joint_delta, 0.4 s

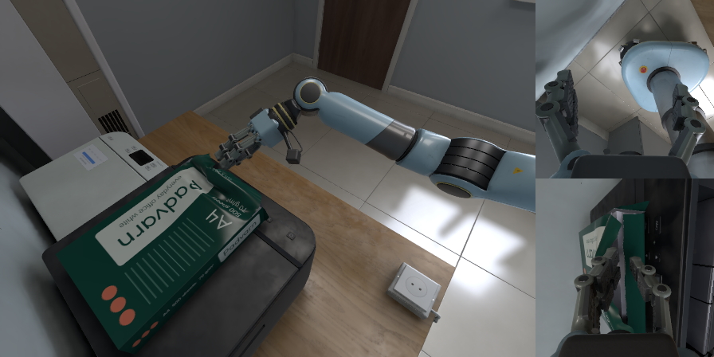R joints 50 49 49 81 -64 22, 672 -606 1064, 84 29 -46, -35 -36 -87, 13. L joints -12 0 125 0 -111 0, 283 241 759, 0 0 -100, 0 -100 0, 104. Torso joints 440. Camera 586 -201 1471, -1 -65 -76, -100 6 -4

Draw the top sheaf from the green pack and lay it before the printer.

R514476499471507511500 L500500500500500500500
